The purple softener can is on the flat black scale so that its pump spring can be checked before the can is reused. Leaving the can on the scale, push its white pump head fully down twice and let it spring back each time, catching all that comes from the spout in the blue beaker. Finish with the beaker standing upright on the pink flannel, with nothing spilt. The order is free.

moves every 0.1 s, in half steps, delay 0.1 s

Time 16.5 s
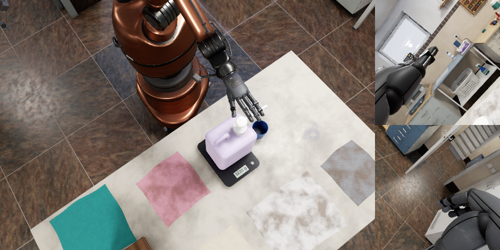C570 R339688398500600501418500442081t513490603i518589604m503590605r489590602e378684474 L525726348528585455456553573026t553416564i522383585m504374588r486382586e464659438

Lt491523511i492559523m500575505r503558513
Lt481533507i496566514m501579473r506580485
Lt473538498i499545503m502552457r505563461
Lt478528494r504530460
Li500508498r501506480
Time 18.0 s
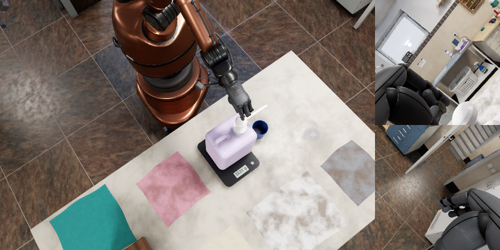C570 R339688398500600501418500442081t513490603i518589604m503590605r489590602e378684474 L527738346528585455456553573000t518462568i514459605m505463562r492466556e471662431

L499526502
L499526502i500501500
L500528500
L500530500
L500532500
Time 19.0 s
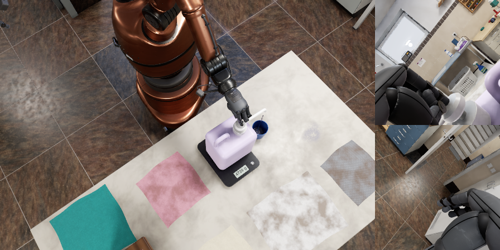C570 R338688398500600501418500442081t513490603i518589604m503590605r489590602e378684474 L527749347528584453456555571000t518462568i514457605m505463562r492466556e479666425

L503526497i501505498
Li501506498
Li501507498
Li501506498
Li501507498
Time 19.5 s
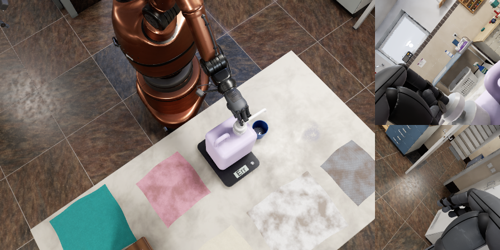C570 R338688399500600501418500442081t513490603i518589604m503590605r489590602e378684474 L526749347528583453457555571000t518462568i514456606m505463562r492466556e479666425

Li501507498
hold
Li501508497
hold
hold
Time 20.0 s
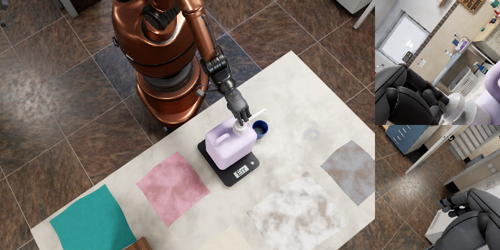C570 R338688398500600501418500442081t513490603i518589604m503590605r489590602e378684474 L527749347528583453457555571000t518462568i514458605m505463562r492466556e479666425

Li501506498
Li501506498
L501520498
L501512498i501507497
L501496498i502508497
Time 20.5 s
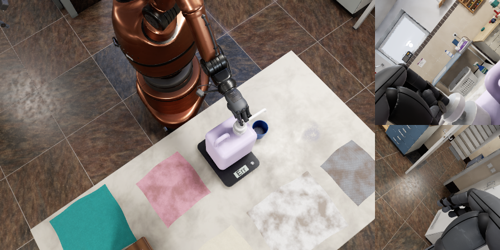C570 R338688398500600501418500442081t513490603i518589604m503590605r489590602e378684474 L527749346528584453456555571000t518463568i514458605m505463562r492466556e479666425

L500478500
L499464502i501506498
L498460501502500501500i500506497
L498466501
L500476500
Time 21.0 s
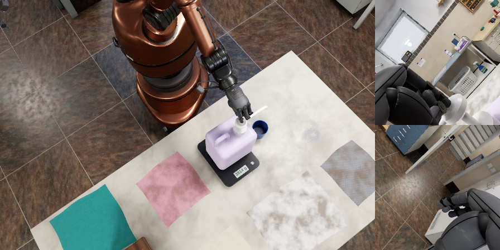C570 R339688398500600501418500442081t513490603i518589604m503590605r489590602e378684474 L527742346528585454456553572000t518463568i515463604m505463562r492466556e474663430

L502490501i500499501
L500506500i499496502
L500516500i499496502
L500520500i500497501
L500524500i500499500
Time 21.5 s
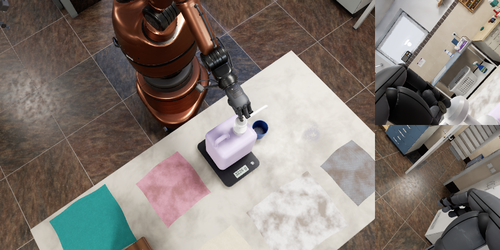C570 R339688398500600501418500442081t513490603i518589604m503590605r489590602e378684474 L527741346528585455456553572000t518463568i515463604m505463562r492466556e473663430

L500526500i500498501
L500528500
L500530500i499498501
L502530501i499498501
L502532499
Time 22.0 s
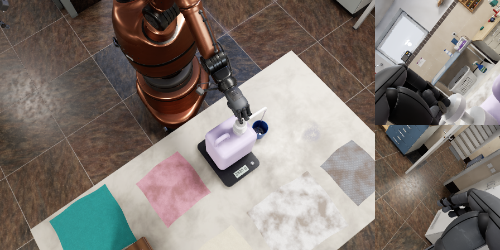C570 R338688398500600501418500442081t513490603i518589604m503590605r489590602e378684474 L527746346528584454456554572000t518463568i515461604m505463562r492466556e477664427

L502532499i499498501
L502528499
L502528499
hold
hold
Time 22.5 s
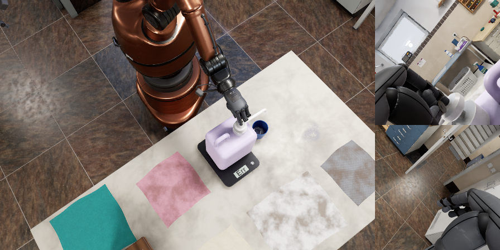C570 R338688399500600501418500442081t513490603i518589604m503590605r489590602e378684474 L526749347528584453457555571000t518463568i514457605m505463562r492466556e479666425

hold
hold
hold
hold
Li500501500
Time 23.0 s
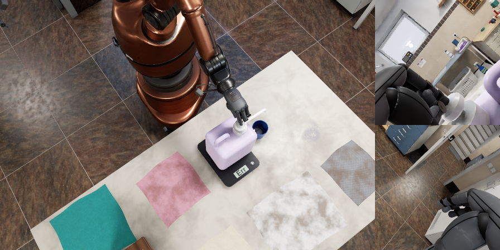C570 R338688399500600501418500442081t513490603i518589604m503590605r489590602e378684474 L526749347529583453457555571000t518463568i514457605m505463562r492466556e479666425

Li500502500
hold
Li500503499
L505520495
L505512495
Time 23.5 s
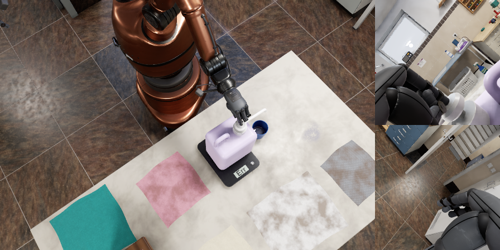C570 R338688399500600501418500442081t513490603i518589604m503590605r489590602e378684474 L526749347529583453457555571000t518463568i514458605m505463562r492466556e479666425

L505494495i501504499
L505472497
L502456499i500502499
L502448501e463486521
L501446504499500502500
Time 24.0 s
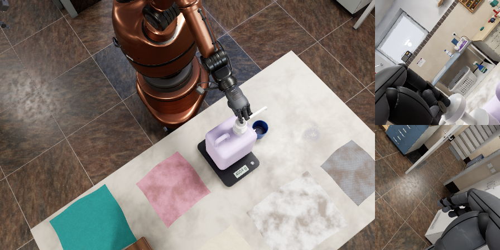C570 R339688398500600501418500442081t513490603i518589604m503590605r489590602e378684474 L527743346528585454456553572000t518463568i515461604m505463562r492466556e475663429

L503446511496498505500
L504456524488498511500
L509474540482496520500
L517502551477494529500i500499501
L526526555474490534500
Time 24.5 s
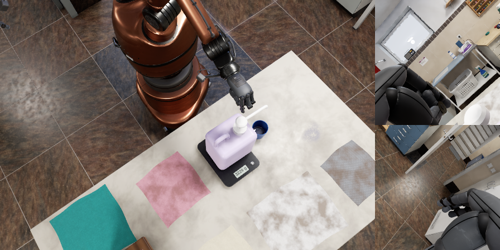C570 R338688398500600501418500442081t513490603i518589604m503590605r489590602e378684473 L527731352521583448450555567000t518463568i515463604m505463562r492466556e467660436

L534550556471484537500
L540570551472478540500i499498501
L542586543474474538500
L540596536475472537500
L538600534476470535500
